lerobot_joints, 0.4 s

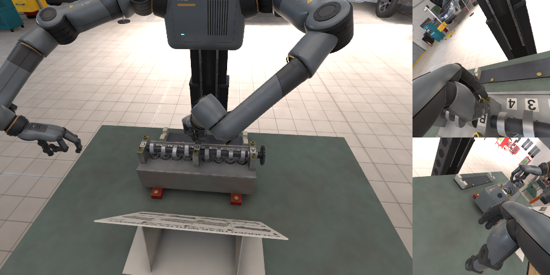R joints 41 73 -68 49 -50 87 43, 475 -460 185, 1 0 -100, -34 94 0, 72, tips 17 2 124, 28 91 125, 6 91 125, -13 40 67. L joints 79 41 -105 87 -47 58 72, 391 1 193, 0 0 -100, 83 56 0, 6, tips 18 -36 123, 25 -58 124, 6 -57 124, -13 -41 63. Torso joints 829. Base. Camera 912 87 704, -72 -8 -69, -9 100 -2
{"right_j1.pos": 40.9, "right_j2.pos": 72.6, "right_j3.pos": -67.8, "right_j4.pos": 49.4, "right_j5.pos": -50.1, "right_j6.pos": 87.4, "right_j7.pos": 43.4, "right_grip.pos": 75, "right_thumb_x.pos": 16.6, "right_thumb_y.pos": 2.3, "right_thumb_z.pos": 123.8, "right_index_x.pos": 27.6, "right_index_y.pos": 90.9, "right_index_z.pos": 124.7, "right_middle_x.pos": 5.6, "right_middle_y.pos": 91.0, "right_middle_z.pos": 124.6, "right_ring_x.pos": -13.1, "right_ring_y.pos": 40.1, "right_ring_z.pos": 66.9, "left_j1.pos": 79.4, "left_j2.pos": 40.9, "left_j3.pos": -105.5, "left_j4.pos": 87.5, "left_j5.pos": -46.6, "left_j6.pos": 58.1, "left_j7.pos": 71.6, "left_grip.pos": 6, "left_thumb_x.pos": 17.5, "left_thumb_y.pos": -35.5, "left_thumb_z.pos": 123.1, "left_index_x.pos": 24.5, "left_index_y.pos": -58.4, "left_index_z.pos": 123.9, "left_middle_x.pos": 5.6, "left_middle_y.pos": -57.5, "left_middle_z.pos": 124.0, "left_ring_x.pos": -13.2, "left_ring_y.pos": -40.5, "left_ring_z.pos": 62.8, "t1.pos": 829.1, "forward.pos": 0.0, "left.pos": 0.0, "turn_left.pos": 0.0}

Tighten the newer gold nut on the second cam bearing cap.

{"right_j1.pos": 40.7, "right_j2.pos": 72.6, "right_j3.pos": -67.8, "right_j4.pos": 49.4, "right_j5.pos": -50.1, "right_j6.pos": 87.4, "right_j7.pos": 43.3, "right_grip.pos": 75, "right_thumb_x.pos": 16.7, "right_thumb_y.pos": 2.6, "right_thumb_z.pos": 123.7, "right_index_x.pos": 28.0, "right_index_y.pos": 90.8, "right_index_z.pos": 124.6, "right_middle_x.pos": 5.6, "right_middle_y.pos": 90.7, "right_middle_z.pos": 124.5, "right_ring_x.pos": -13.2, "right_ring_y.pos": 40.0, "right_ring_z.pos": 66.4, "left_j1.pos": 86.1, "left_j2.pos": 24.2, "left_j3.pos": -108.5, "left_j4.pos": 74.4, "left_j5.pos": -53.9, "left_j6.pos": 82.3, "left_j7.pos": 38.8, "left_grip.pos": 0, "left_thumb_x.pos": 17.5, "left_thumb_y.pos": -44.4, "left_thumb_z.pos": 120.1, "left_index_x.pos": 24.5, "left_index_y.pos": -55.3, "left_index_z.pos": 123.0, "left_middle_x.pos": 5.6, "left_middle_y.pos": -53.4, "left_middle_z.pos": 121.9, "left_ring_x.pos": -13.2, "left_ring_y.pos": -40.5, "left_ring_z.pos": 58.8, "t1.pos": 830.2, "forward.pos": -0.1, "left.pos": 0.0, "turn_left.pos": 0.0}
